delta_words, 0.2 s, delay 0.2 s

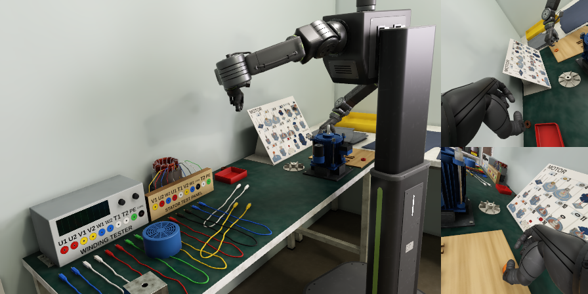R 506 555 1775, -2 95 -30, -100 -2 2, 14, tips 14 21 91, 14 58 92, 5 37 62, -8 34 55, -18 33 50. L 59 316 1527, 2 100 2, -28 2 -96, 10, tips 14 -23 90, 15 -56 92, 6 -36 63, -9 -34 55, -18 -33 50. Base. Camera 627, -2 29 96, 100 8 0

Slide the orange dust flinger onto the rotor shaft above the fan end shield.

R down 22 away 10 cw 2 tipright 1t500500500i501500499m500500500r500500500l500500500 L left 66 up 11 tipnear 1 ccw 8 tipleft 1t500500500i500500500m499500500r500500500l500500499 B500500500
